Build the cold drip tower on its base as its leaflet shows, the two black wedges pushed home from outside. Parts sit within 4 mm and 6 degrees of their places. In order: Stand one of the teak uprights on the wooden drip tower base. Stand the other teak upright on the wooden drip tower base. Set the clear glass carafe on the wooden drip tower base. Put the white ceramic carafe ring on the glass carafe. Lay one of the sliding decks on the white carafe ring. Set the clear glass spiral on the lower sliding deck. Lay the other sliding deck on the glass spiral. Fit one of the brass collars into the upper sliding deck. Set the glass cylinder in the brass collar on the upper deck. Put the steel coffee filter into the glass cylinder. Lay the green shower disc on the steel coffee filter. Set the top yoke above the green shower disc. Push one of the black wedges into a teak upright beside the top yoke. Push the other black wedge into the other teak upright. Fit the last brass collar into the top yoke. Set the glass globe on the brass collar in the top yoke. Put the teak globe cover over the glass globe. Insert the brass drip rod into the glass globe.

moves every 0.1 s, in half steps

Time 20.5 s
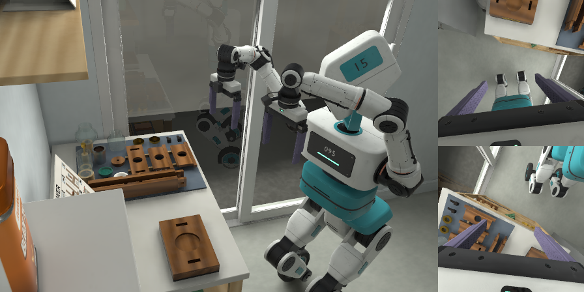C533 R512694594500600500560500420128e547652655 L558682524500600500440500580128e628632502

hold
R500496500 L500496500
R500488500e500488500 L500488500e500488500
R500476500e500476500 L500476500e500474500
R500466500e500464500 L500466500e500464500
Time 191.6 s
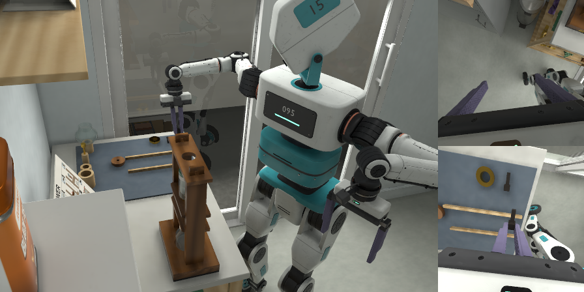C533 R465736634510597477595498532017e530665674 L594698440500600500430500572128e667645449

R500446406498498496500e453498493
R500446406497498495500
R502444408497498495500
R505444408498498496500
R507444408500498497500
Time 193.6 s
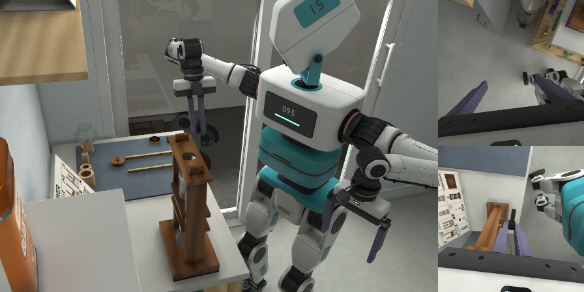C533 R491673535511597477596495526017e466636621 L594698440500600500430500572128e667645449

R541446418499504501500
R541446418499504501500e505444408
R541450416499504501500e515444409
R538452413499504501500e522448407
R536458409499504501500
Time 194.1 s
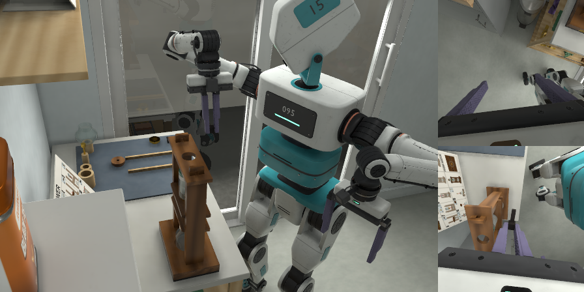C533 R502658511509597478597496522017e468621594 L594698440500600500430500572128e667645449

R531464405497502503500
R527472401497500503500
R524480398497498503500
R519490394496496502500e546486412
R514498392496494502500e550492416
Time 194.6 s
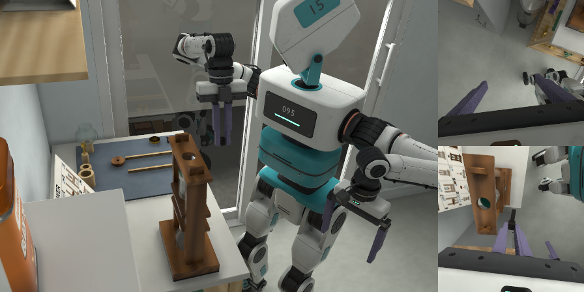C533 R509653486507597477597498524017e479614567 L594698440500600500430500572128e667645449

R508506392496494502500
R503516395496494502500
R492524401496492502500
R477530412496494502500
R458534436496496502500
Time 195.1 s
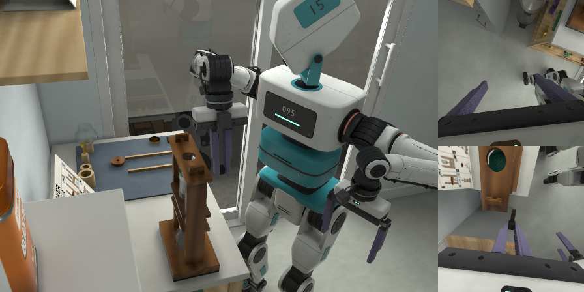C533 R507658457508597477595499530017e494619545 L594698439500600500430500572128e667645449

R447534458
R446528476499498501500
R457522488
R477512496
hold
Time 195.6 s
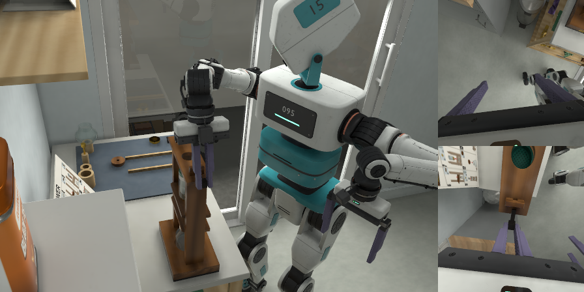C533 R497664453508597476595500531017e497624540 L594698440500600500430500572128e667646449

hold
hold
R497498506
R495496512
R494498513e484490518
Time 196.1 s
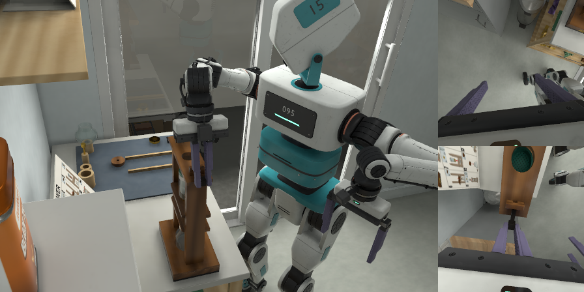C533 R497664454508597476595500531017e495624541 L594698440500600500430500572128e667646449

R495500512e487492518
R496500513
R497500516
R498498511
hold
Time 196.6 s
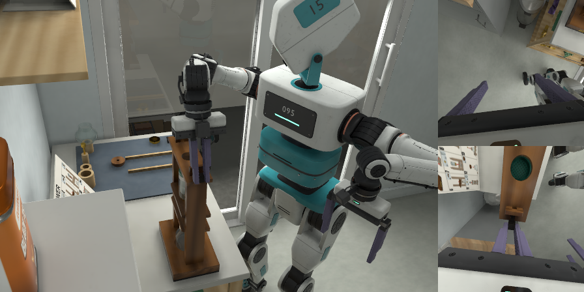C533 R495664457508597476595500531017e491622545 L594698440500600500430500572128e667646449

hold
hold
R498502509
R494502516
R493502520
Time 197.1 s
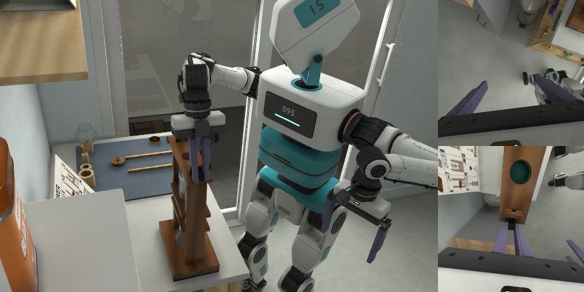C533 R495664459508597476595500531017e489622547 L594698440500600500430500572128e667646449

R493502520
R493502520
R495502517
hold
R500500500
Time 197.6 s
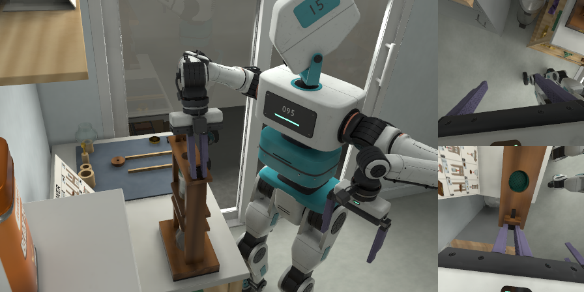C533 R493664463508597476595500531017e485622551 L594698440500600500430500572128e667646449

hold
hold
hold
R500500500500500500517
hold
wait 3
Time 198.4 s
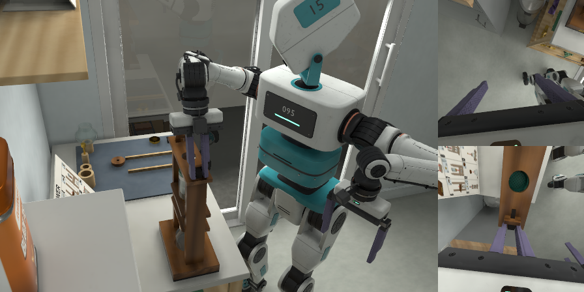C533 R494664463508597476595500531023e485622551 L594698440500600500430500572128e667646449

hold
hold
hold
R499476501
R500454508
R509444526
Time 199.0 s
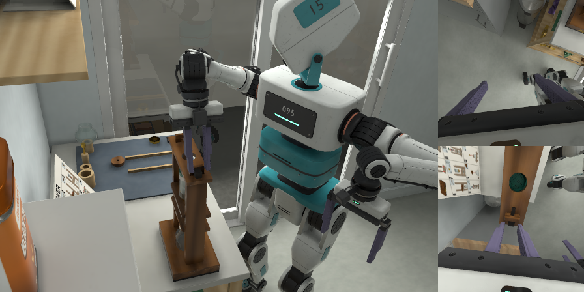C533 R494658465508597476595500531034e486620551 L594698440500600500430500572128e667646449

R511444548499500499500
R501454571e467474567
R488468589497500497500
R479480599496500496500
R475488603496500496500
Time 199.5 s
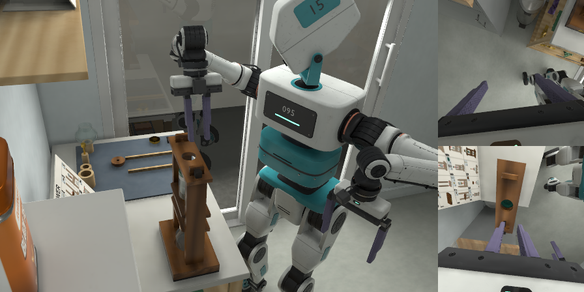C533 R492648487509595472595500531034e476616570 L594698440500600500430500572128e667646449

R472498604497500497500e456516603
R470508602499498499500e465520603
R470518602499498499500
R469526601499500499500
R469536598499500499500
